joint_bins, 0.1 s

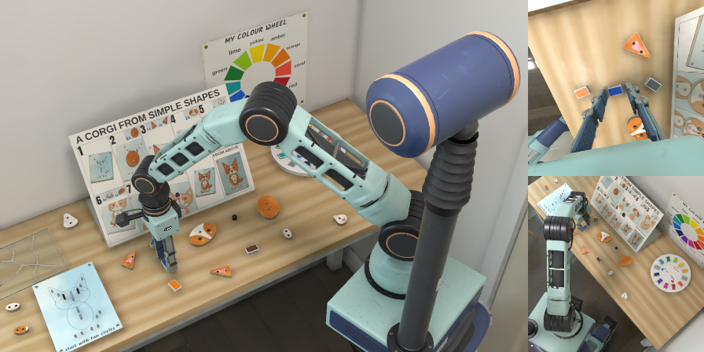R joints -25 46 0 90 1 44 -50, 533 231 30, 0 1 -100, 96 -27 0, 42. Torso joints 317. Base. Camera -346 835 1314, 48 -53 -70, -76 -65 -2

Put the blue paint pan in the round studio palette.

128 128 128 129 128 128 128 78 128 128 128 128
